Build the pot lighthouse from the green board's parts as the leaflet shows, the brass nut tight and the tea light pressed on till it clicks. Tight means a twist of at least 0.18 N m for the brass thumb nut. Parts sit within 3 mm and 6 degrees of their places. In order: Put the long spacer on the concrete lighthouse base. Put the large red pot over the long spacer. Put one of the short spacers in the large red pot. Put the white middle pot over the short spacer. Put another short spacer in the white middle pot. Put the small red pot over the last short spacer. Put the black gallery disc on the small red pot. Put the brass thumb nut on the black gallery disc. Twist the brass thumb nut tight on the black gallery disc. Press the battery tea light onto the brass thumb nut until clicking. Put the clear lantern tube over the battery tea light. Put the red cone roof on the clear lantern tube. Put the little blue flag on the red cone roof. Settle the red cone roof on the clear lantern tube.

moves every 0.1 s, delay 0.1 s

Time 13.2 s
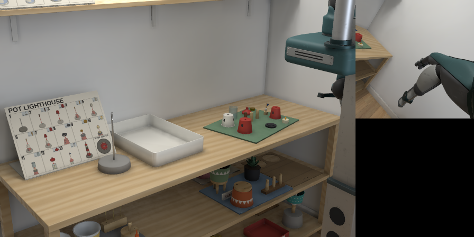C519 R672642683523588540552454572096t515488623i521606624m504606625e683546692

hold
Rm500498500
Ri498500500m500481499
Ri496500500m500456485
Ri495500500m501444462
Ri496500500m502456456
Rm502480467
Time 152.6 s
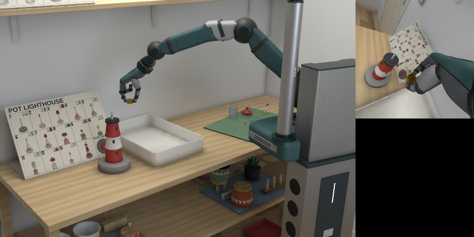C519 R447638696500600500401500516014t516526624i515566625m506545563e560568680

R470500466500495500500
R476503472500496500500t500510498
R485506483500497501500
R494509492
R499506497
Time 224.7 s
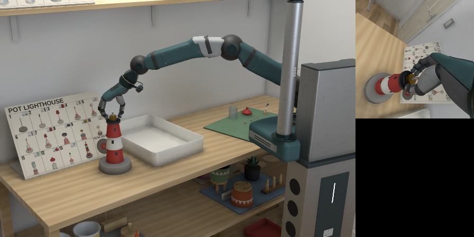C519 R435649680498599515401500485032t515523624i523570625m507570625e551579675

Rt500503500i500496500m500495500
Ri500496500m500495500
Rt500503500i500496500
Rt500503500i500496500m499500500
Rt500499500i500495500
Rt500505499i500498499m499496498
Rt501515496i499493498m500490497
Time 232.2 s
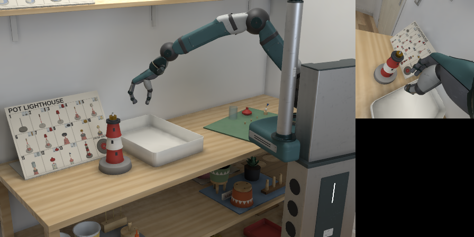C519 R467639698498600493404500529038t516520625i524573626m506573625e578552681

R540510538500509499500
R540510538500509499500
R540510538500509499500
R540510538500509499500
R541510538500510500500
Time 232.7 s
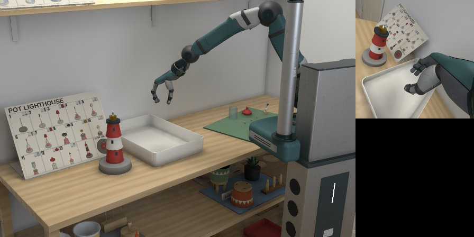C519 R489645717497600493411500545038t516520625i524573626m506573625e590547684

R541510539500510500500
R541510539501510499500
R541511539500510499500
R541511539500511499500
R541510539500512500500
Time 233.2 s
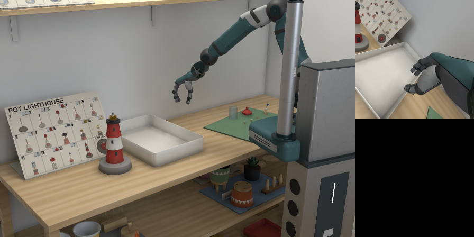C519 R511651737496600494421501562038t516520625i524573626m506573625e598545688

R541509539500512500500
R542510538500512499500
R542510538501511499500
R543510538501511499500
R544510537501512499500
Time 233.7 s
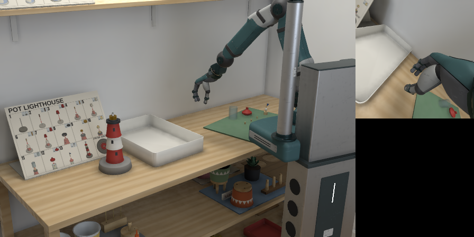C519 R532656756495600495437500578038t516520625i524573626m506573625e603544692

R545511536501511499500t500498500i500503500m500502500
R546510535501511498500
R546510534501510498500m500502500
R547510532502510498500
R548511531501509497500
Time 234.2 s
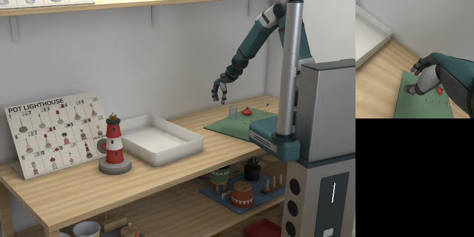C519 R554661772496600497453501588041t515519625i524575626m507575625e606545697

R549510530501509497500
R550510528502508497500
R551510527502507496500
R551510526502507496500
R551510525502507496500
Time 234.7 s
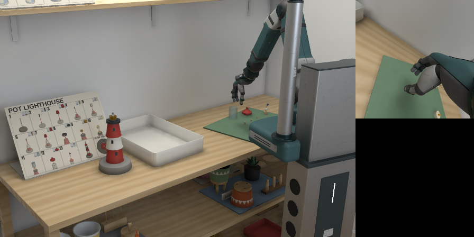C519 R582667788501600500469501595042t515519625i524576626m507576625e612548707

R551510525501506496500
R552511524501506496500
R552510524501506496500
R551510524501505496500
R551510524501505495500
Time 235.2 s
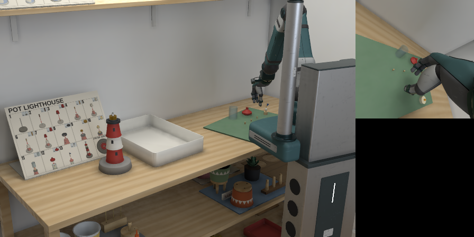C519 R606672799507600501480501598042t515519625i524576626m507576625e618551714

R551510524501505496500
R551510523502505496500
R550514522502504496500
R546519520501504496500
R533525514
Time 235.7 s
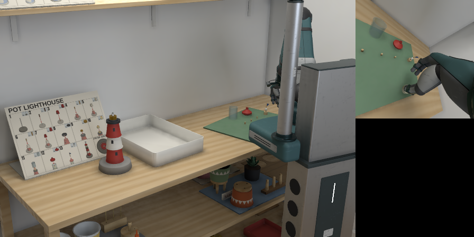C519 R635679812515599501490501599042t515519625i524576626m507576625e629561727

R519529508501501498500
R509525503
R505517500500501500500
R502508500
hold
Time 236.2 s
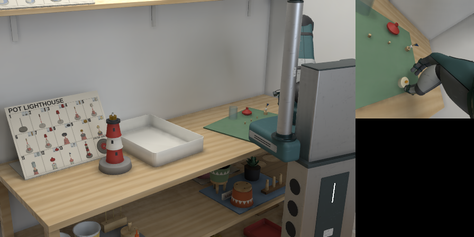C519 R643691815517599500492501600042t515519625i524576626m507576625e632568734

R500500500
hold
R500501500
R501507500
R502513501
R503517501
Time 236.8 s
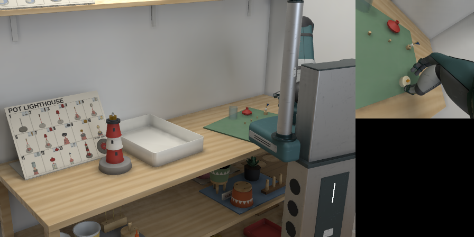C519 R643694815517599501492501600042t515519625i524576626m507576625e632570736

R503519501
R503517500500501500500
R502512500
R501506500
hold
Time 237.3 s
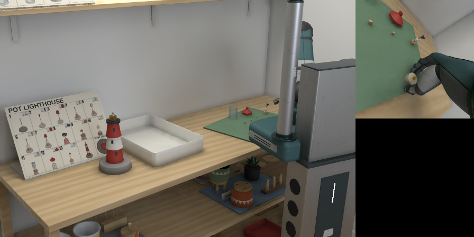C519 R644702815517599500493501600042t515519625i524575626m507576625e634575739

hold
Rt500507500i500495500m500495500
hold
Ri500494500m500495500
Rt500506500i500494500m500495500
Rt499505500i500494500m500495500
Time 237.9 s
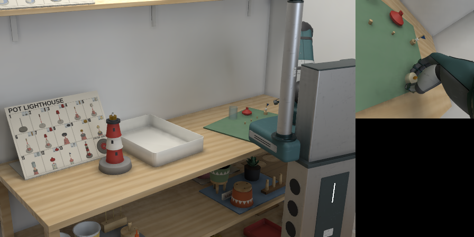C519 R644702815517599501493501600031t516525625i524571626m506571625e634575739

Rt499501500i500494500m500499500
Rt500509498i499496499m500497499
Rt502519494i498493497m500493497
Rt503526491i498489497m499489496
Ri498489497
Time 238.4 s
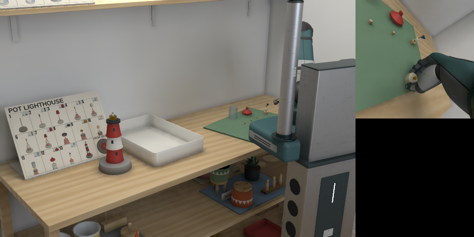C519 R644702815517599501493501600027t515527625i524569625m507569625e634575739

Ri498487497m499488496
hold
hold
R501495501
R501489501
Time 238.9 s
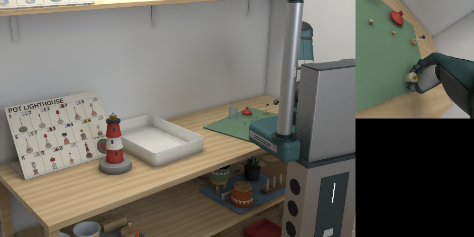C519 R644702815517599500493501600026t515528624i523569626m506569625e634574739

R500483500
R498477499
R491470496500498500500
R482467492500496500500
R469474486500494500500
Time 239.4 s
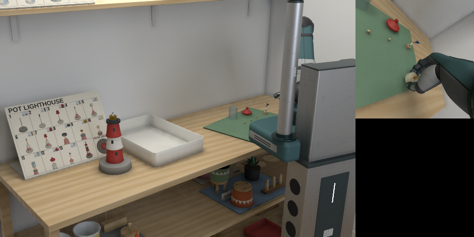C519 R642689814517598501491500600026t516528624i523569626m506569625e631565731

R458483482500492500500
R453487480500491500500
R452489479499490500500
R451490479499490500500
R450490479500490501500
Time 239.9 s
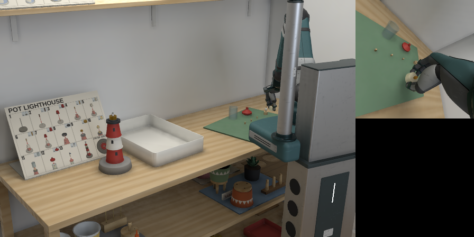C519 R619680804517598504475500597026t516528624i523569626m506569625e621556722

R450489479500489501500
R450489479499489500500
R450490479499489500500
R450490479500488500500
R450489478500488500500t501523493
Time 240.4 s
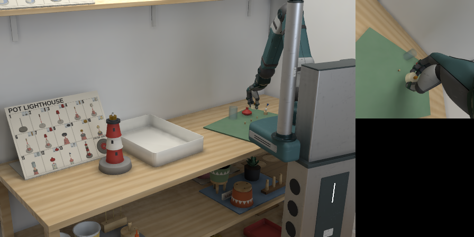C519 R593674793516598507456501590026t516528624i523569626m506569625e612551713

R450489477499489501500
R450489476499489501500
R451490474500488500500
R452489473500488500500
R452489472500488501500
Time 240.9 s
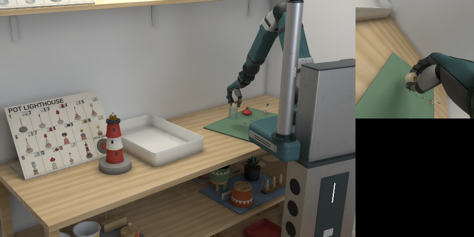C519 R568669781514598511437501577026t515527624i523568626m506568625e606548704

R452489472500488501500
R453489470499488500500
R454489469499488500500
R454489468500488501500
R455489467500488501500
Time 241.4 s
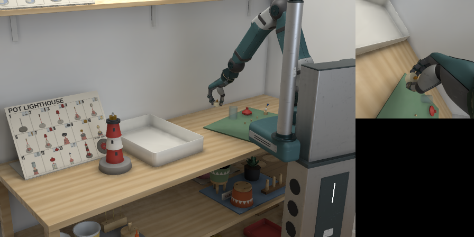C519 R544662766511598514421501561026t515527624i523568626m506568625e601546696

R456489466500488500500
R457489466499488500500
R458489465499489500500
R458489464500489501500
R457489464500489501500
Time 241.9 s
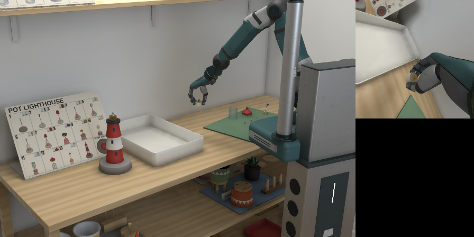C519 R521656749508598516409501542026t515527624i523568626m506568625e597546690

R458489464500489500500
R458489464500489500500
R458489464500490501500
R459489464499490501500
R459489464499491500500
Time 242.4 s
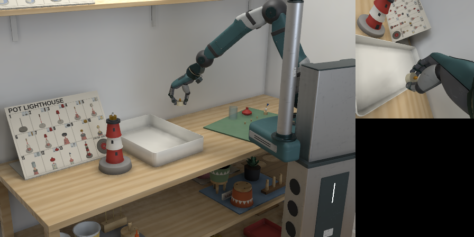C519 R499650731505598517403501523026t515527624i523568626m506568625e590548686

R459489464500491500500
R459489465500491501500
R460489464500492501500
R460489464500492501500
R460489465500492501500
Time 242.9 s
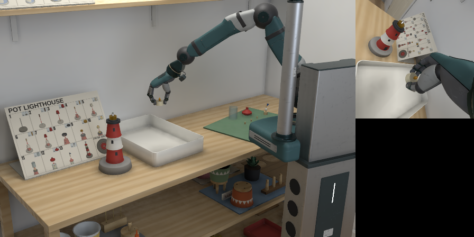C519 R477644713502598517400501506026t515527624i523568626m506568625e579552683

R460489465500492500500
R461489465500493500500
R461489465500494501500
R461490466500494501500
R460492467500494501500
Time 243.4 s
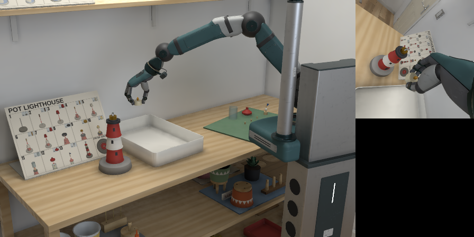C519 R455638695500598517400501492026t515527624i523568626m506568625e566561679

R460495468500494501500
R465499473500495501500
R472503479500497501500
R483507487
R493509495
